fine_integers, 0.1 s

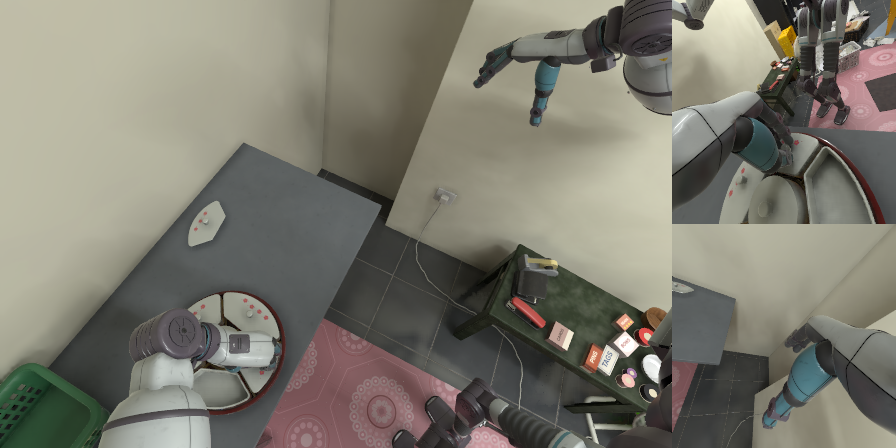R 597 -327 408, 0 0 -100, 100 0 0, 119, tips 21 -14 152, 30 130 154, 6 130 155. L 556 373 71, -1 1 -100, 49 87 0, 7, tips 22 -42 153, 34 -70 155, 9 -69 155. Base. Camera 396 352 898, 34 -35 -87, -64 -77 7
59682,-32708,40770,22221,22200,18,11900,2128,-1359,15191,2994,12959,15360,574,13026,15452,55561,37292,7054,-7992,-30304,-95,721,2206,-4188,15318,3398,-7002,15473,938,-6895,15512,0,0,0

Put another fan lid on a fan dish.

59686,-32735,40759,22223,22200,20,11900,2124,-1353,15192,2996,12954,15362,572,13023,15453,55562,37287,6733,-7980,-30318,-108,563,2205,-4087,15319,3355,-6833,15450,935,-6772,15498,-12,1,0
